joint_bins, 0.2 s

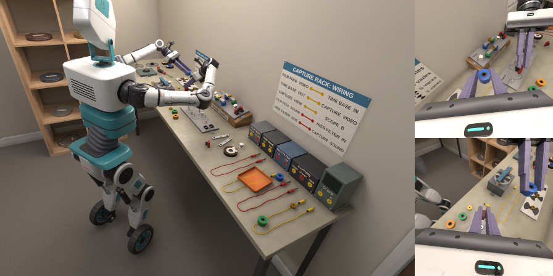R joints 78 42 -61 74 -66 85 -59, 552 -142 174, 0 71 -71, 100 0 0, 11. L joints 80 4 -44 41 90 -72 129, 677 -64 217, 20 -80 -56, -97 -24 0, 36. Torso joints 350. Base. Camera -667 -1027 818, 71 41 -57, 53 -84 7

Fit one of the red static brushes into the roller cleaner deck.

128 128 128 128 128 128 128 0 128 128 128 128 128 128 128 1 128 128 128 103
